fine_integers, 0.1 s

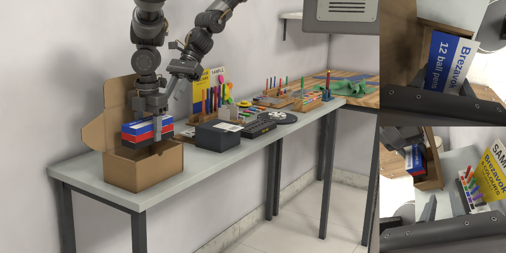R 566 -116 195, 19 64 -74, 96 -28 0, 30. L 546 92 130, 0 0 -100, -96 29 0, 56. Base. Camera -23 1189 537, 36 -88 -30, -93 -38 0
56562,-11583,19540,-20714,-15505,-7936,2962,54645,9158,12980,18761,-25176,16,5605,0,0,0

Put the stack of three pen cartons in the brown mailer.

56558,-11590,19534,-20711,-15500,-7933,2962,54958,9118,8883,18779,-25181,32,5354,-3,0,-1
